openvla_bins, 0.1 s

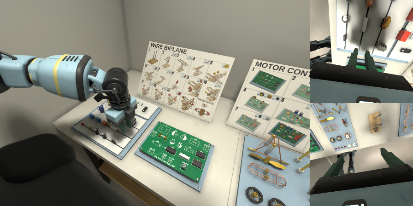R 491 137 97, 0 75 66, 85 34 -39, 110. L -113 96 555, 1 75 66, 51 -57 64, 22. Base. Head 31 41. Camera 491, 0 -75 -66

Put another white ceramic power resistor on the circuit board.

128 128 128 128 128 128 255 115 126 134 128 128 128 50 128 128 128 128 128
